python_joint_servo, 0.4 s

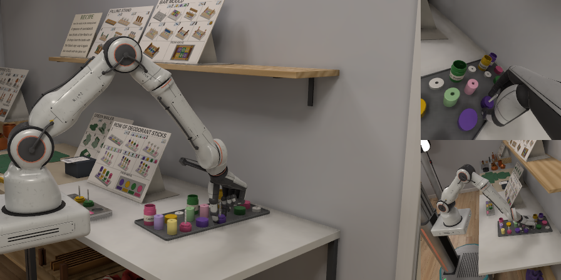R joints 14 40 104 69 32 -114, 688 -33 32, 0 10 -100, 91 41 4, 21, tips 21 37 177, 21 96 178, 9 62 105, -14 57 94, -31 56 85. Torso joints 517. Base. Camera -337 -1416 626, 57 80 -19, 82 -58 1
arm.servo_j([0.252, 0.697, 1.809, 1.213, 0.558, -1.991])
arm.gripper.move(0.021)
arm.move_thumb(0.021, 0.037, 0.177)
arm.move_index(0.021, 0.096, 0.178)
arm.move_middle(0.009, 0.062, 0.105)
arm.move_ring(-0.014, 0.057, 0.094)
arm.move_little(-0.031, 0.056, 0.085)
torso.move(0.517)
base.move(0.000, 0.000, 0.000)

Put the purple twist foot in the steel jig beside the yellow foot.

arm.gripper.move(0.004)
arm.move_thumb(0.022, 0.048, 0.174)
arm.move_index(0.023, 0.085, 0.175)
arm.move_middle(0.009, 0.061, 0.100)
arm.move_ring(-0.014, 0.057, 0.090)
arm.move_little(-0.030, 0.056, 0.081)
